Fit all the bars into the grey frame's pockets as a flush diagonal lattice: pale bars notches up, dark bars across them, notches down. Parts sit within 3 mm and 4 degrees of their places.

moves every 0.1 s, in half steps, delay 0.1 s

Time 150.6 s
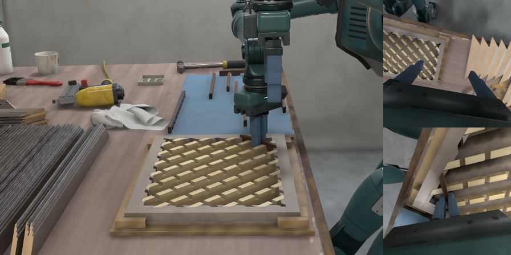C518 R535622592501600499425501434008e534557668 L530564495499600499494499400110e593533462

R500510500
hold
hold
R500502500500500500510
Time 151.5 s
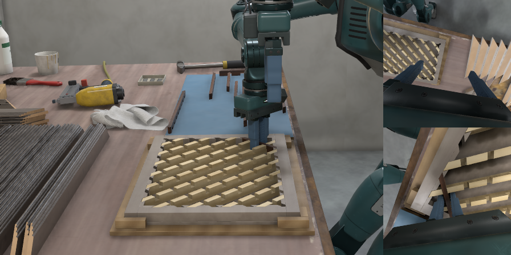C518 R535623592502600499425500434017e535558668 L530564495499600499494499400110e593533462

R500462503
R503438520500504500503
R502424544500508500500
R505438576500512500500
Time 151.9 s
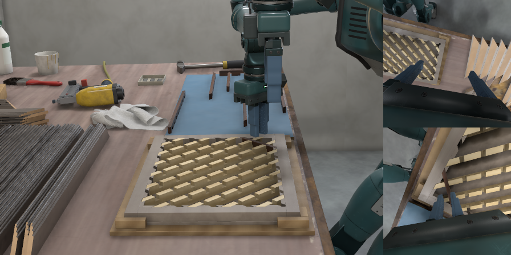C518 R535613595501600499423500436020e534554670 L530564495499600499494499400110e593533462

R507462603500514500500
R507484616500516500500
R509496620503518500500
R509500620503520500500
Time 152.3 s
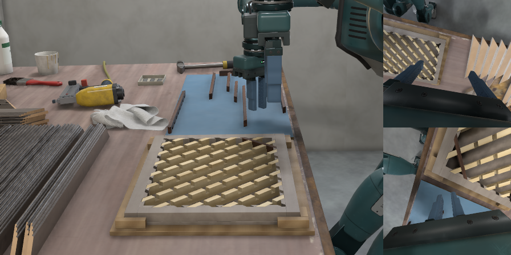C518 R536606618501600498417500445020e542548690 L530564495499600499494499400110e593533462

R509500620501518498500e585488603
R509502620501518498500e596490595
R509502620501518498500e604494584
R508500619502518501500e612494575
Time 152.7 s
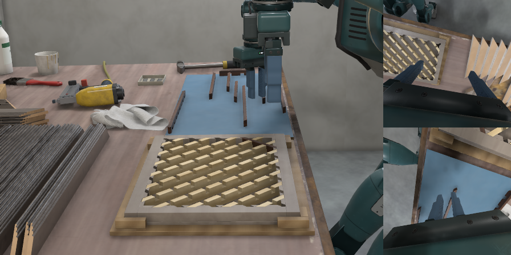C518 R538606644501600499410500457020e560547713 L530564495499600499494499400110e593533462

R508500619502518501500e614492561
R509500620501518498500e612492547
R509500620501518498500e607494534
R508502619503518500500e601494526
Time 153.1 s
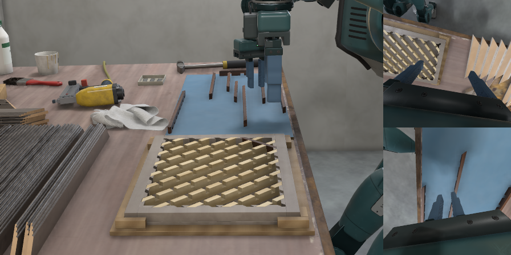C518 R540606670501600499405500470020e585545727 L530564495499600499494499400110e593533462

R509502617503518500500
R509500617500520500500
R509500620500520500500
R509500620503518500500
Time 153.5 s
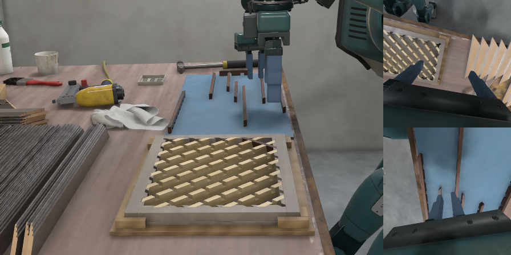C518 R541606696500600499401500484020e606544730 L530564495499600499494499400110e593533462

R508500619503518500500
R509500617502518501500
R510500616500518500500
R507502606500516500500
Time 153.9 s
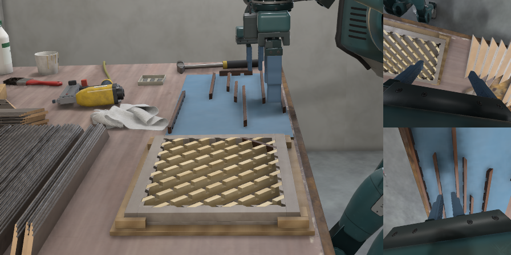C518 R543606722500600499400500497020e617543730 L530564495499600499494499400110e593533462

R505504589503514500500
R504506561503510500500
R502508537
R499514517502502501500
